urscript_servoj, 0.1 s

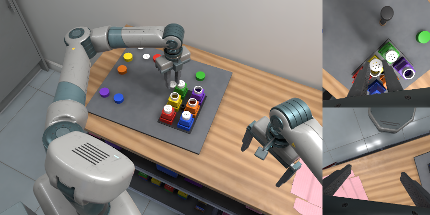R joints 112 32 -90 112 -68 94 -99, 509 -115 1098, 0 0 -100, 0 100 0, 128. L joints 80 61 -73 108 87 -99 -50, 564 384 934, 0 1 -100, 99 -11 0, 32. Torso joints 663. Base. Camera 68 -253 1958, 31 46 -83, 81 -59 -2
servoj([1.9616, 0.5651, -1.5683, 1.9590, -1.1865, 1.6415, -1.7331]) # right
rq_move(0) # right
servoj([1.3904, 1.0589, -1.2774, 1.8777, 1.5205, -1.7310, -0.8772]) # left
rq_move(191) # left
set_torso([0.663])
set_base([0.000, 0.000, 0.0000])

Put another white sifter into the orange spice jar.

servoj([1.9621, 0.5647, -1.5677, 1.9593, -1.1860, 1.6412, -1.7323]) # right
servoj([1.3931, 0.9098, -1.2813, 1.8636, 1.5044, -1.7440, -0.7467]) # left
rq_move(198) # left
set_base([0.000, 0.000, -0.0005])
